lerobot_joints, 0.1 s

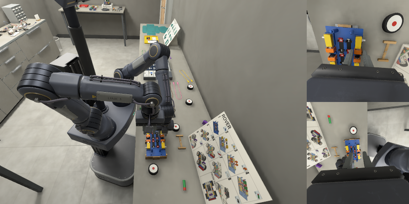R joints -15 5 3 103 -20 79 -87, 372 -194 312, 0 0 -100, -94 -33 0, 30. L joints -24 53 13 97 -37 48 -9, 416 -41 76, 0 -1 -100, 95 32 0, 30. Torso joints 524. Base. Camera 467 -528 853, -17 68 -71, 96 29 4
{"right_j1.pos": -14.9, "right_j2.pos": 4.8, "right_j3.pos": 2.8, "right_j4.pos": 102.9, "right_j5.pos": -19.7, "right_j6.pos": 79.3, "right_j7.pos": -86.9, "right_grip.pos": 27, "left_j1.pos": -24.0, "left_j2.pos": 52.7, "left_j3.pos": 13.1, "left_j4.pos": 97.5, "left_j5.pos": -37.1, "left_j6.pos": 48.4, "left_j7.pos": -9.2, "left_grip.pos": 27, "t1.pos": 524.1, "forward.pos": 0.0, "left.pos": 0.0, "turn_left.pos": 0.0}

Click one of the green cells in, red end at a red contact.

{"right_j1.pos": -12.2, "right_j2.pos": 10.0, "right_j3.pos": 0.9, "right_j4.pos": 101.1, "right_j5.pos": -20.4, "right_j6.pos": 74.3, "right_j7.pos": -89.0, "right_grip.pos": 30, "left_j1.pos": -23.5, "left_j2.pos": 47.8, "left_j3.pos": 14.9, "left_j4.pos": 97.9, "left_j5.pos": -34.8, "left_j6.pos": 52.7, "left_j7.pos": -11.1, "left_grip.pos": 27, "t1.pos": 524.1, "forward.pos": 0.0, "left.pos": -0.1, "turn_left.pos": 0.0}
